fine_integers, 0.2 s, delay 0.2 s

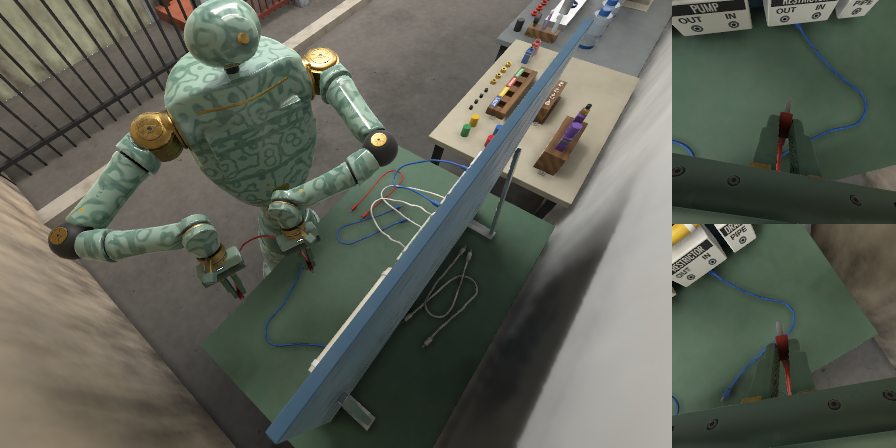R 416 -252 1041, 45 2 -89, 1 -100 -2, 12. L 425 -45 994, 46 -3 -89, -4 -100 1, 13. Base. Camera 818 -120 1859, -47 21 -86, 50 86 -6
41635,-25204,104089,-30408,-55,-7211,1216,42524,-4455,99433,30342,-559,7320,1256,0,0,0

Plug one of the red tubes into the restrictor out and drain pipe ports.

45230,-25821,108886,-30077,-2397,-6837,0,41088,-630,107475,30853,2296,6887,36,2,5,1
